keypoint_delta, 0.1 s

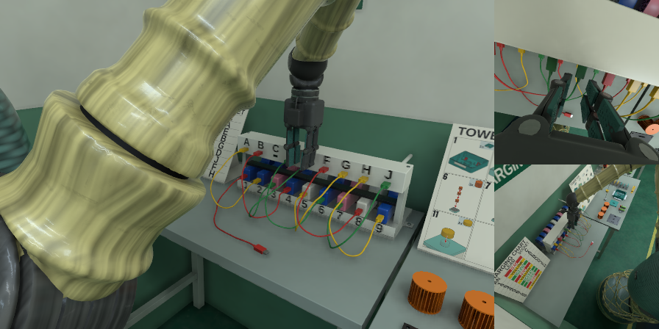R 137 271 787, 1 100 0, 78 0 -62, 28. Base. Camera 435, 1 34 94, 100 -2 0

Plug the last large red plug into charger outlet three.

R486490483504499505494499494 B500500500
